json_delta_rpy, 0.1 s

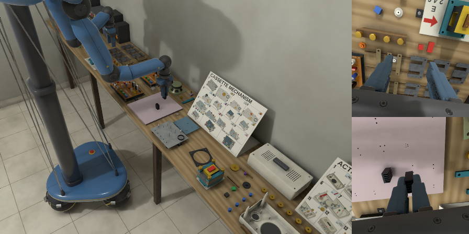R 500 -244 88, 0 0 -100, 100 7 0, 13. L 446 369 181, 0 0 -100, 0 100 0, 60. Base. Camera -253 -1360 1068, 46 60 -65, 82 -58 4

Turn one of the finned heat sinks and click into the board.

{"right": {"position": {"x": -3.3, "y": 18.4, "z": 0.5}, "rotation": {"roll": -0.1, "pitch": -0.1, "yaw": 8.9}, "grip": 0.00}}
